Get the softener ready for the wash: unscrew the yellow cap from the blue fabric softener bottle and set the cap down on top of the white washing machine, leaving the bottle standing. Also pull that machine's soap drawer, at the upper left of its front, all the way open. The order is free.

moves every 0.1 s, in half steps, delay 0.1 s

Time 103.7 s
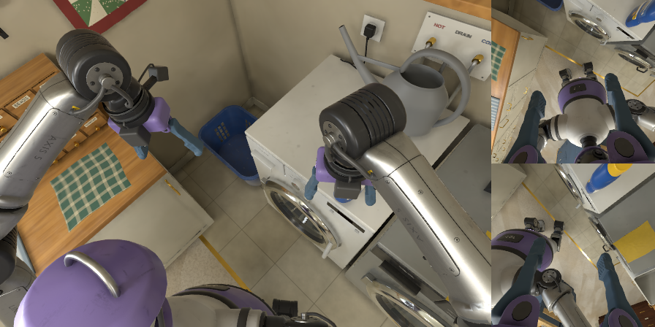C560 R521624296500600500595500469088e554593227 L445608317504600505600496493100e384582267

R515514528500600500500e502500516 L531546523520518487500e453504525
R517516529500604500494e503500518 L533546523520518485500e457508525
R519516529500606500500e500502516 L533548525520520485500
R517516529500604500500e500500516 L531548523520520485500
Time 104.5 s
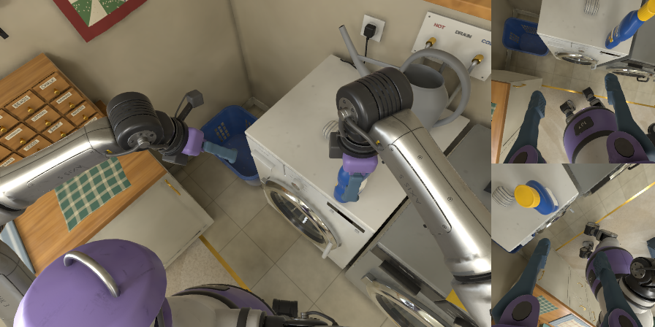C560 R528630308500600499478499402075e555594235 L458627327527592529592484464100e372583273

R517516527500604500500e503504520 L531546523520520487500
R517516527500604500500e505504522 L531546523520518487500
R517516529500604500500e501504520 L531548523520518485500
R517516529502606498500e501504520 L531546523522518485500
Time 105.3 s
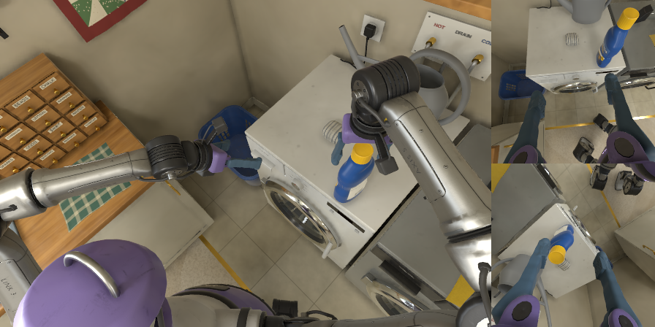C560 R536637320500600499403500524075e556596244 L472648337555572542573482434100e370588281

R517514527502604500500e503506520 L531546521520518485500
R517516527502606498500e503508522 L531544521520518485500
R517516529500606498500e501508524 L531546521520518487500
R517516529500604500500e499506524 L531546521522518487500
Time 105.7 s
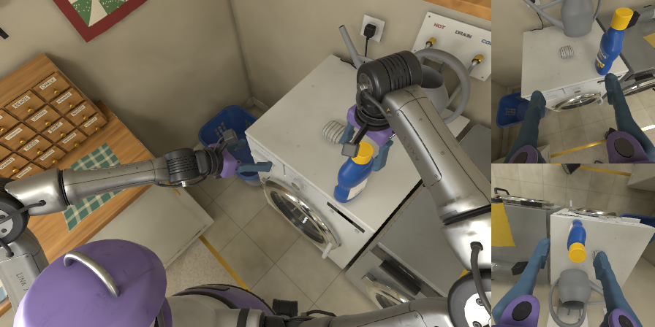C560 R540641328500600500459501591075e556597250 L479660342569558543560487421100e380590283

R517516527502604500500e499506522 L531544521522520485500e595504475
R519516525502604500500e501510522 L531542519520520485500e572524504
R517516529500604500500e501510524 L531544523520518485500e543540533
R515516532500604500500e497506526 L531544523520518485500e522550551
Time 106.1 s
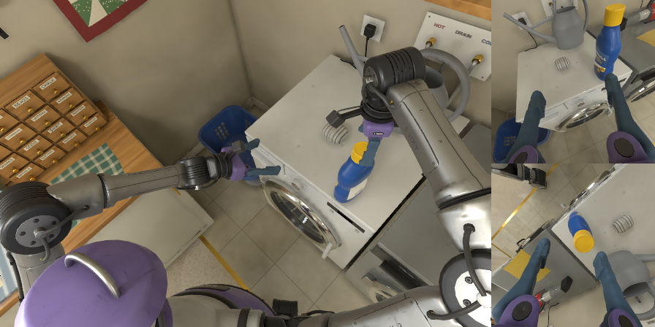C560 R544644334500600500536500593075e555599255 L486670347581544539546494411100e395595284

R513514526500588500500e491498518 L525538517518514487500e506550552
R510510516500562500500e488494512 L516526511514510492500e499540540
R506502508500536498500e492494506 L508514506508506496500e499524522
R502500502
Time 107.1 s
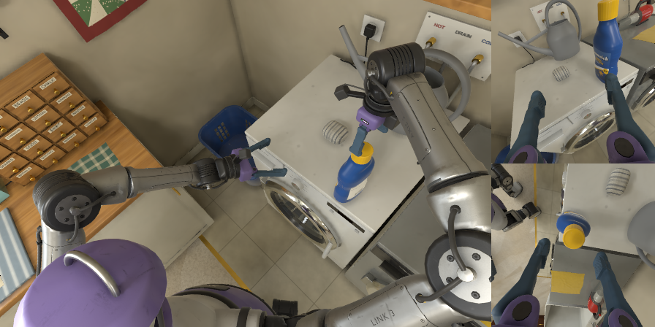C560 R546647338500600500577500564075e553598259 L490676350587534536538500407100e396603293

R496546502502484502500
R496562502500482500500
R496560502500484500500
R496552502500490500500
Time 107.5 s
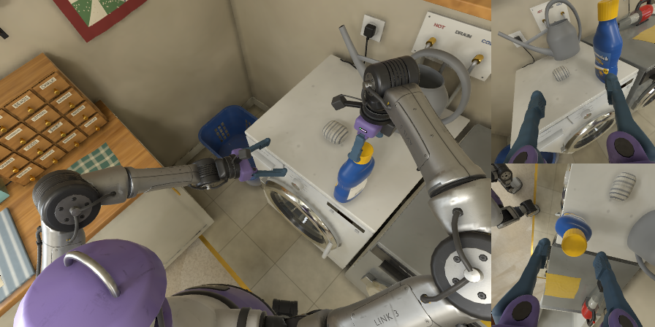C560 R545655338500600500570500571075e556601259 L491676350587534536538500407100e395603293

R498544500
R500528500
R500512500
hold
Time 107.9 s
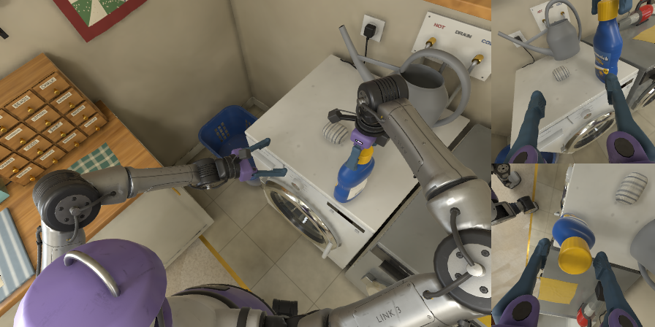C560 R545664338500600500567500574075e558603259 L491676350587534536538500407100e396603293

hold
R500500500500500500460
R500500500500500500460
R500500500500500500460
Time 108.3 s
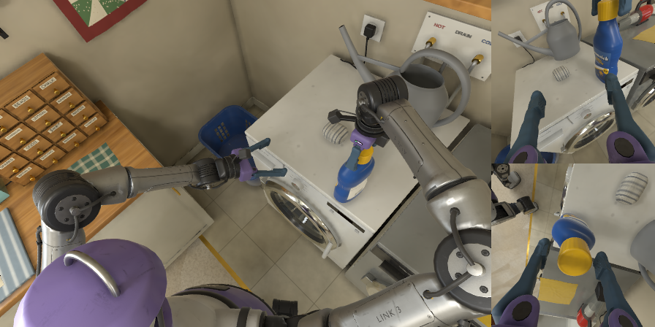C560 R545664338500600500567500574073e558603259 L490676350587534536538500407100e396603293

R500498500500500500460
R500500500500500500460
R500500500500500500490
R496496502500500500490
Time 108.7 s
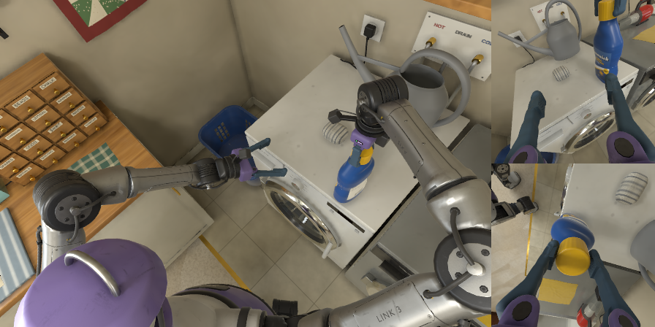C560 R545664339500600500567500574047e558603260 L491676350587534536538500407100e396603293

R484484510500500500490
R469472523e483494523
R447472542502504500500e479502541
R432480552e474510559 L506502502
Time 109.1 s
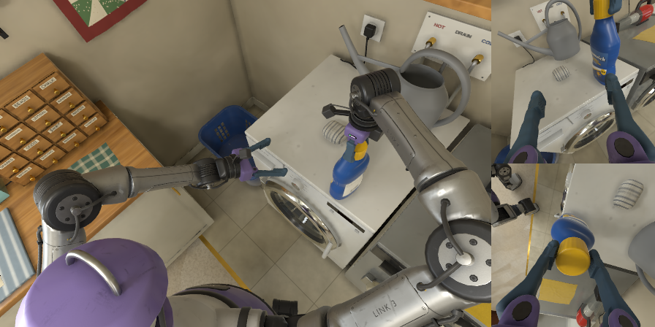C560 R540662342500600500568500574047e556602262 L491676350587534536538500408100e396603293

R426490558502504500500e468514565 L538516515e507538528
R428494558502504500500e464518565 L567528528e519566543
R426496558502504502500e458518563 L575532532e525578543
R434494550502504502500e462520559 L573528528500500498500
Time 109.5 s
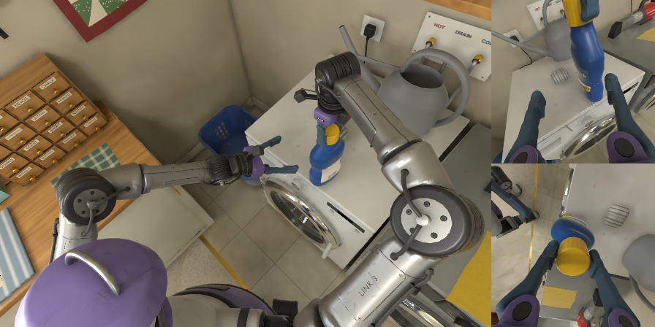C560 R525661355500600500570500571047e549605276 L501680354587535536538500407100e398611298

R461494529e479516535 L567526526
L565524524
L561522520
L547516519
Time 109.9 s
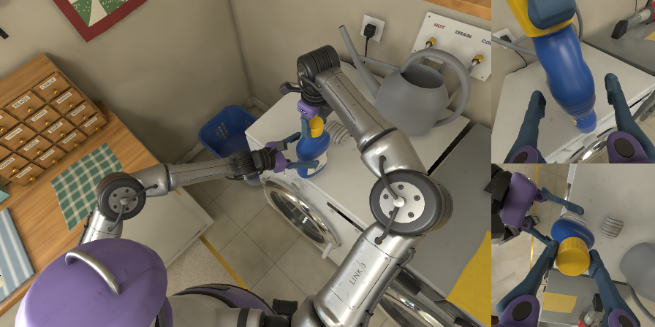C560 R518661361499600501571500570047e544609285 L516686359587534535538500407100e404628305

R498492498 L522508513e499560518
Le490528510
hold
hold
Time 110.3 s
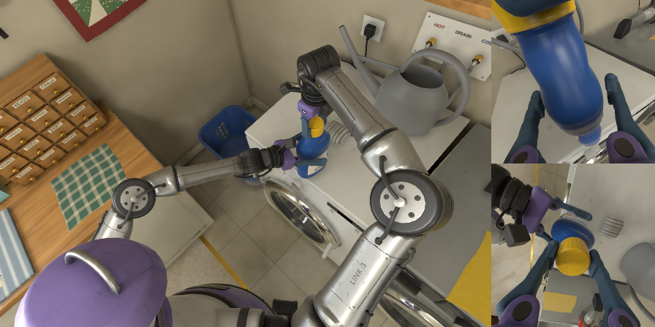C560 R518661361499600501571500570047e544608284 L520688362587534536538500407100e405641308

hold
hold
hold
R498492498
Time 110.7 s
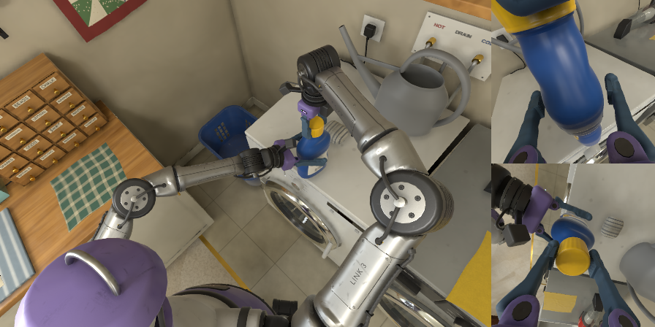C560 R518661361499600501571500570047e544608284 L520688362587534536538500407100e405641308

hold
hold
L500500498500500500460
L500500498500500500460
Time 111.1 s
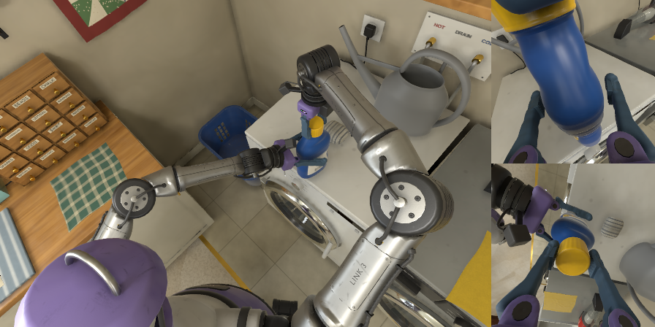C560 R517661361499600501571500570047e544608284 L520688362587534536538500407100e405641308

L500498500500500500460
L498498500
L498498500500500500460
L498498500500500500490
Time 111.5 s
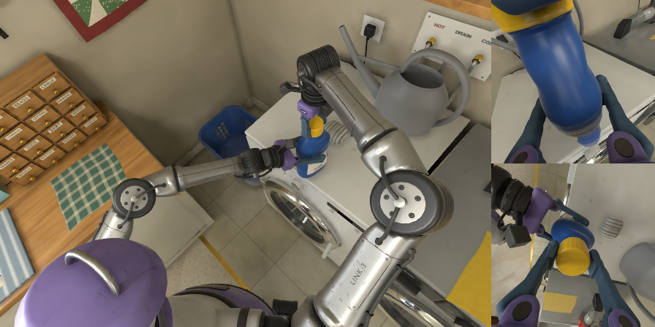C560 R517661361499600501571500570047e544608284 L520688362587534536538500407072e405641308

L498498498500500500490
R498494496498488498500 L496500498500500500490
R498494496498474498500
R496496492498452500500 L494500490
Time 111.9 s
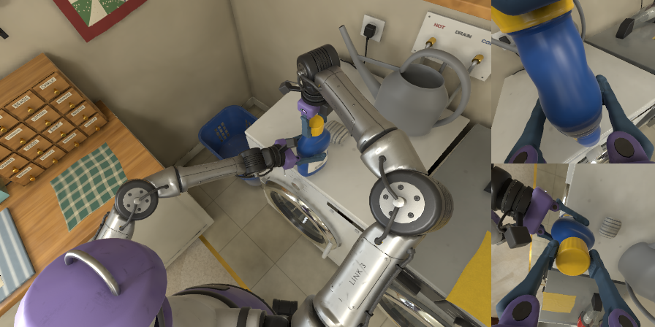C560 R518660362500600502570498572047e543608284 L521687363587533538539502408071e407640307

R496498490496432502500
R494498488494416500500e512520508
R494500488494402500500
R496500492494394502500
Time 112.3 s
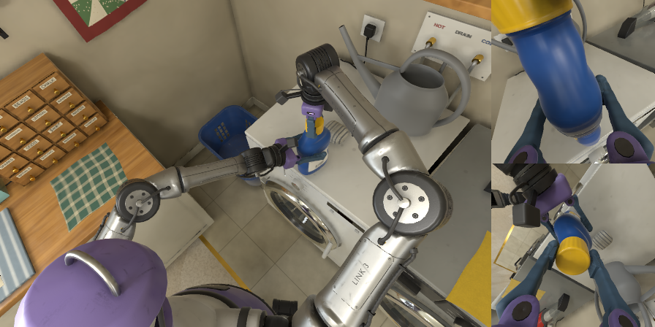C560 R518660361501600502527498596047e545610285 L521687363586533538539503408071e408638306

R498496496498396502500
R498494498500400500500e510518504
R498494498500400500500
R500496498500400502500
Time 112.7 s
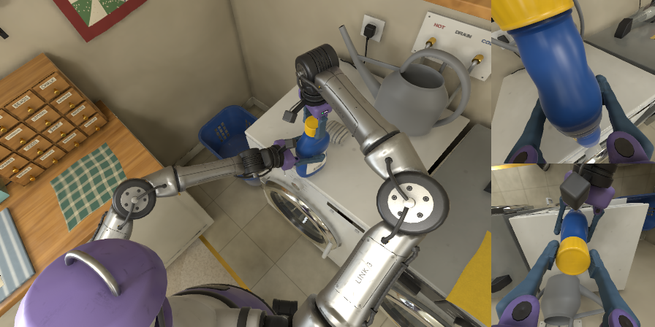C560 R517660361501600501452500588047e547614286 L520688362587534536538500408071e405640308

R498494498500400502500
R498494498500400500500e508516506
R498494498498400500500
R500496498498400502500
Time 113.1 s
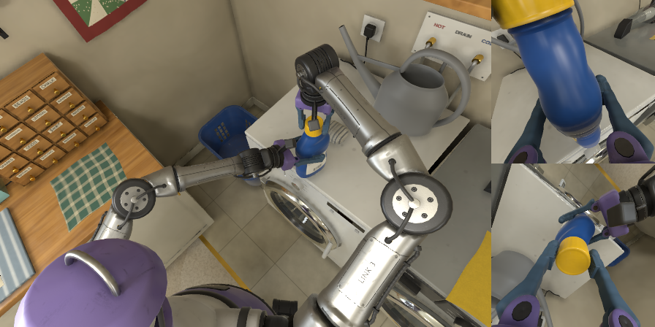C560 R517660361501600501402500521047e549617287 L520688362587534536538499408071e405640308

R500494496498400500500
R498494498498400500500
R498494498498400500500
R500494498498428500500
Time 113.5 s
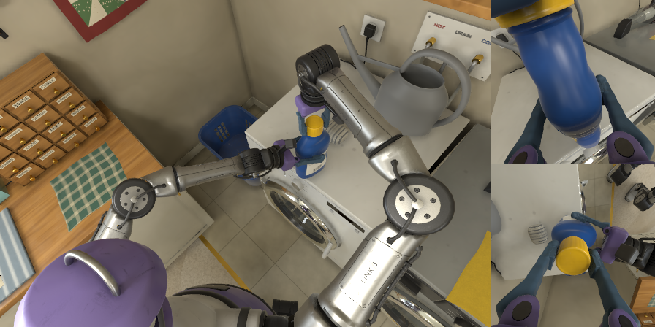C560 R517660361500600502414501448047e549618287 L520688361587535536538499408071e405640308

R500494498498468500500
hold
L500498502
hold
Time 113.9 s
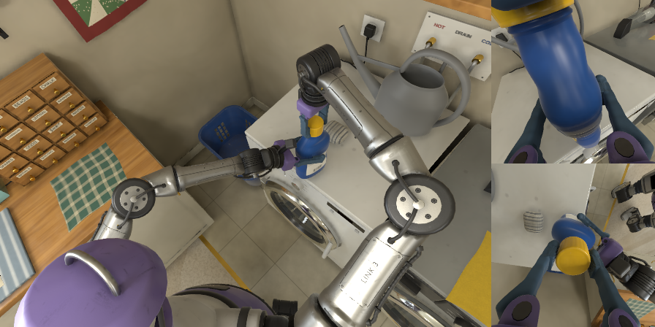C560 R517660361499600502423501437047e550619287 L520688361587535536538499408071e405640308

hold
hold
L500496504
hold
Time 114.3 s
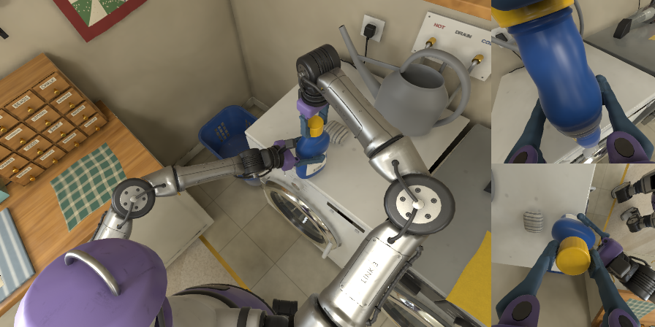C560 R517660361499600502422501437047e550619287 L520688361587535535538499408071e405640308

hold
hold
L500496504502500500527
L500496502
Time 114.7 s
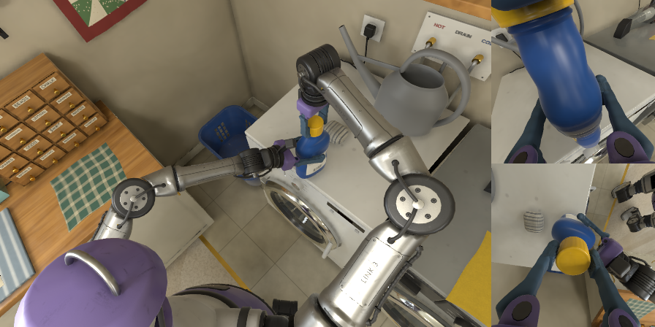C560 R517660361500600502422501437047e550619287 L520688361587535536538499408071e405640308

hold
hold
hold
hold
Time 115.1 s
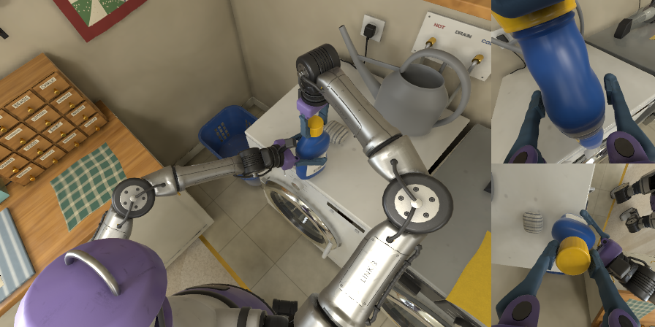C560 R517660361500600500423500437047e549619288 L520687362587534536538500408098e404641308

L498498498
L496498498
L494496494
L471488483500502500500
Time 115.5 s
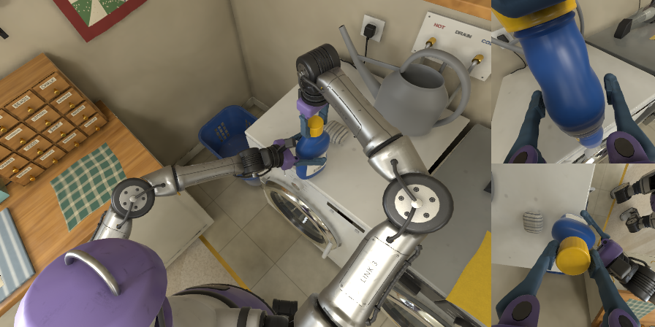C560 R517660361500600501423500437047e549619288 L519687362587534536538500408098e405640308

L447478476
R506494492 L429474474500498498500
R531494473 L417480473494496494500
R559492452e546494449 L411492473488492490500
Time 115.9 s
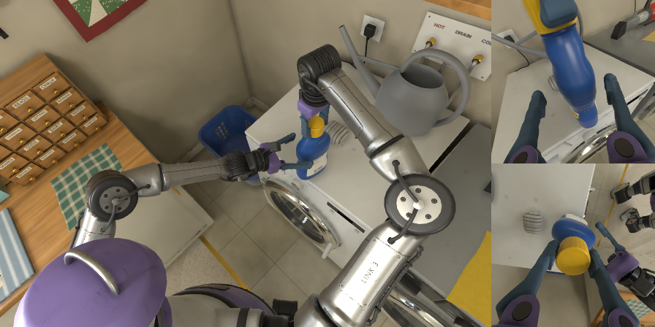C560 R519660359500600501423500437047e550619287 L507683357587533536539499408098e402623303

R570492442498502500500e550492438 L423518484477488483500
R570492442e548502440 L440542498469484475500
R568496446498502500500 L448558508463482469500
R566498448 L448562510463480469500
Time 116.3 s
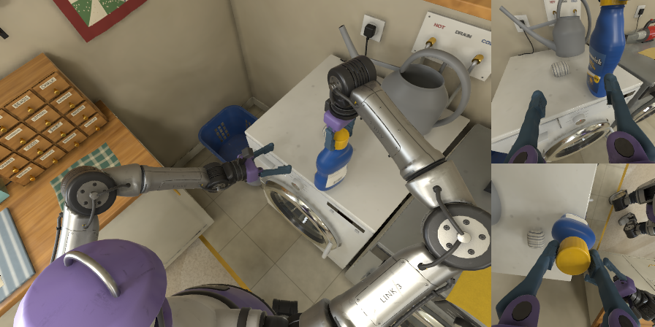C560 R534660347499600501422500437047e561619275 L492688355588527540546475415098e392618304

R555502452498502498500 L448562510463478469500
R541510465 L448562512463478467495
R519518483500502500500 L450566516461478467500
R504518496500496500500 L453570519463480469487
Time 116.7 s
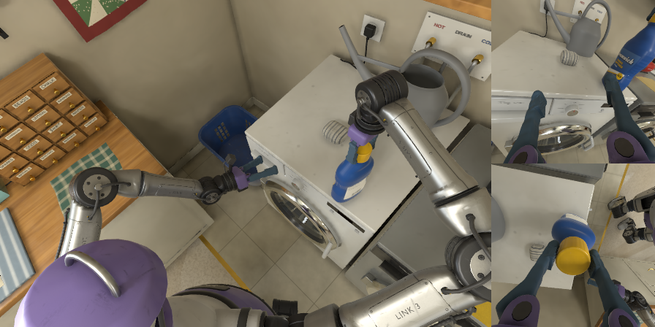C560 R545663339500600500421500438047e569623265 L480703358586518547548441435098e382632313

R500510500500474500500 L455572523463480469500
R500508500500450502500 L457578529463480467490e446608512
R502508502498426502500 L461580533463478467500e450618504
R502508502498406500500 L459584535461478469489e450620492
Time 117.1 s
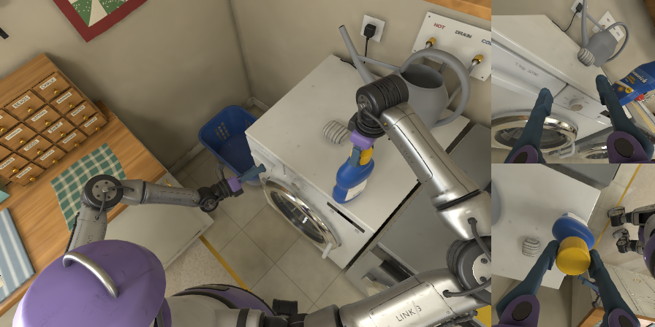C560 R545664338500600501440501420047e570624263 L471719363582513556539416463075e371653317

R500508500498398500500 L459584537461478469500e461614483
R502508500498396500500e502500498 L459584539463478469489e471610473
R500508500498396500500 L461586537463480469500
R500508502498398500500 L463578533465480471500
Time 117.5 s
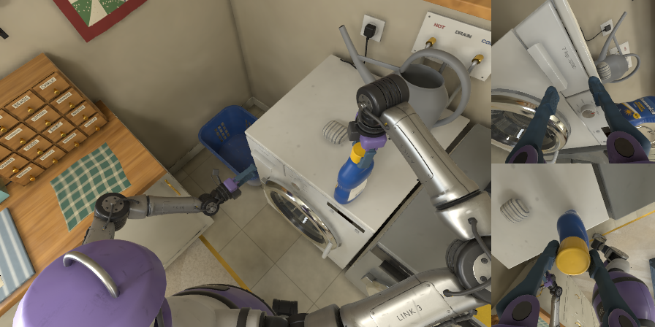C560 R545664338500600501521501402047e571625264 L461740373574512567517402499052e362683312

R500508500498398500500 L479546519479488483500
R500508500498398500500
R500508498498396498500
R500508500500396498500
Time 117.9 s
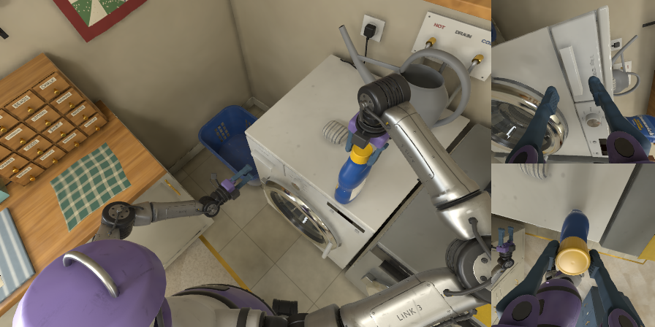C560 R545664338499600501583501445047e571626264 L458746375571513569509401509052e362688310

R502508500500398498500
R502504500500408498500
R500492500498444498500
R498480500
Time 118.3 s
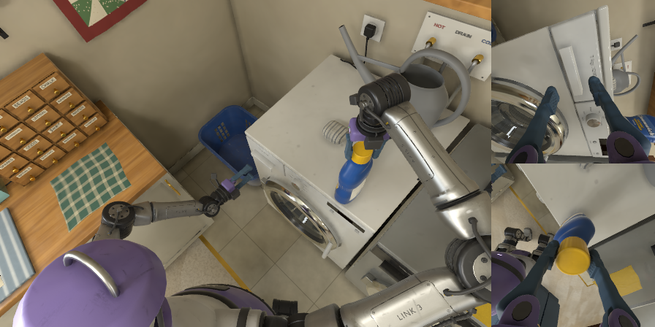C560 R545664338499600501600501501047e571626264 L458746375571513569510401509052e362688310

R498482500 L500500500
R500498498500500500500
hold
R500504500
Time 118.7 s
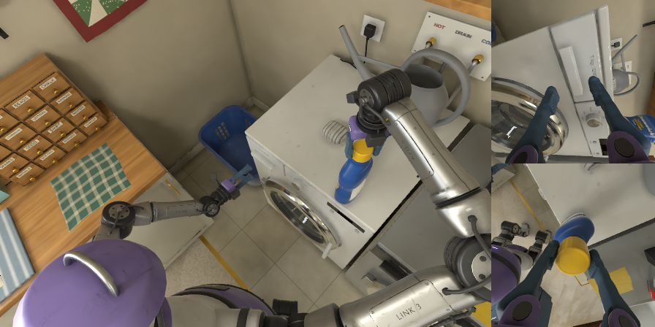C560 R545661338500600500600500505047e570625265 L458746375571513569510401509052e362688310

hold
hold
hold
R502502500 L500502498
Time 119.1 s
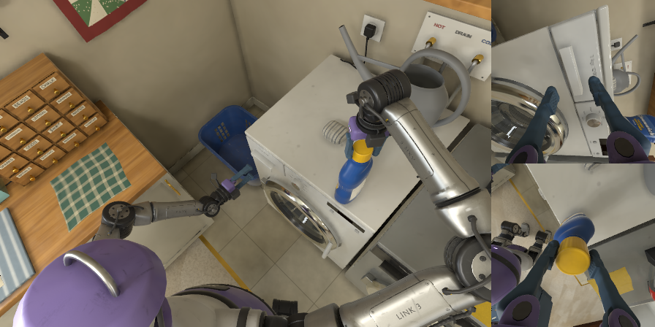C560 R545662338500600500600500505047e570625265 L458746375571513569510401509052e362688310

hold
L500500500
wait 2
R500476500
R500442500
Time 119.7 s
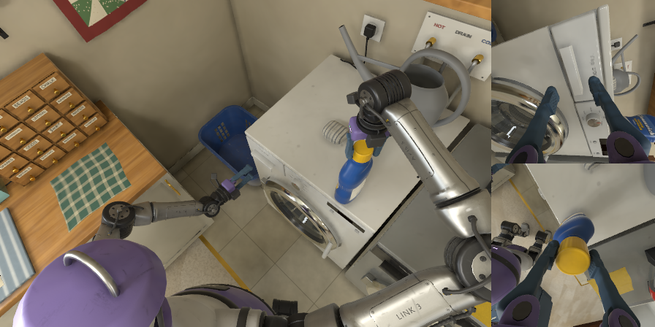C560 R545662338500600500600500505047e570625265 L458746375571513569510401509052e362688310

R518432507500506500500
R549446516500516498500
R577472524500526498500
R593494529500532500500e493504516
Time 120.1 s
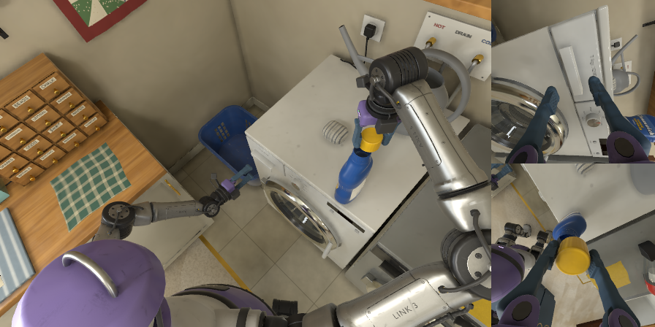C560 R550649340500600500600500499047e567620266 L458746375571513569510401509052e362688310

R597510531500536500500e491508520 L514504514
R597522531502536498500e487500522 L537512535
R587544529502536496500e493506520 L547512543498500500500
R569568524502534498500 L543508541
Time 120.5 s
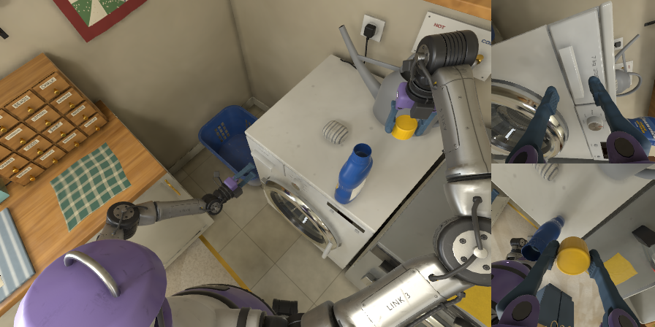C560 R571651346499600500596501473047e564620270 L462747378571513569509401509052e368690310

R546588515500530498500 L535506535
R528600509500526498500 L529504529
R514604506502522500500 L519498519
R506606502502520500500 L508500508500498502460
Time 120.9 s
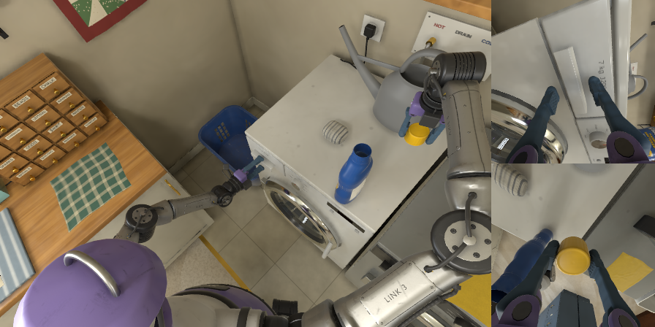C560 R582668350500600500588500452047e566626272 L470748386571513569509401509052e381693308

R504604502500518500500 L502502502500498502460
R504604502500518500500 L500500500500500500460
R506604502502518500500e504518504 L500500500500500498464
R506604502502516500500e498514510
